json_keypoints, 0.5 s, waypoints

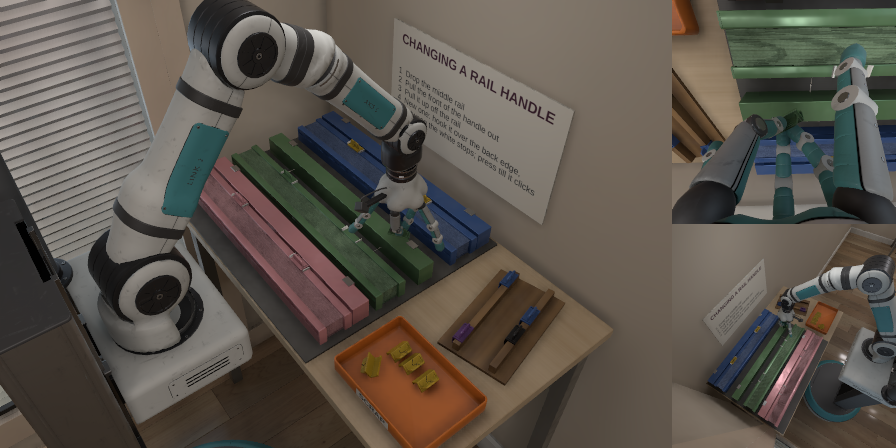R 588 27 69, 5 2 -100, 81 58 5, 1, tips 0 -8 147, 95 -31 143, 6 7 147, -5 6 149, -89 -29 145. Base. Camera -37 -654 942, 41 60 -68, 81 -58 -3
{"arm": {"points": [581.6, 25.0, 188.8, 579.5, 20.9, 68.5, 596.7, 33.1, 69.6], "thumb": [0.0, -8.3, 146.7], "index": [94.8, -30.7, 143.3], "middle": [6.4, 6.9, 147.0], "ring": [-5.2, 5.9, 149.1], "little": [-89.5, -29.1, 145.3]}, "base": [0.0, 0.0, 0.000]}

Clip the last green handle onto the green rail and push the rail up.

{"arm": {"points": [539.4, 115.3, 180.4, 539.6, 115.5, 59.9, 559.5, 117.0, 61.6], "thumb": [0.0, 4.2, 139.2], "index": [99.7, -32.5, 139.6], "middle": [-3.3, -3.2, 138.3], "ring": [3.5, -7.0, 140.1], "little": [-89.3, -29.1, 145.4]}, "base": [-0.1, 0.0, 0.000]}
